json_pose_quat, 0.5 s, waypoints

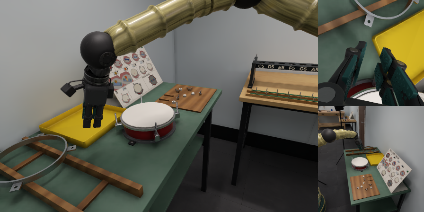R 922 108 130, 41 -4 -91, 66 -67 33, 27. Base. Camera 491 482 417, 41 -80 -44, -90 -43 -6
{"arm": {"position": [0.922, 0.108, 0.130], "rotation": [0.103, 0.897, 0.390, 0.181], "gripper": 0.027}, "base": [0.000, 0.000, 0.000]}

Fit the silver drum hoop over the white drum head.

{"arm": {"position": [0.984, 0.156, 0.119], "rotation": [-0.034, 0.927, 0.359, 0.106]}, "base": [0.000, 0.000, 0.001]}
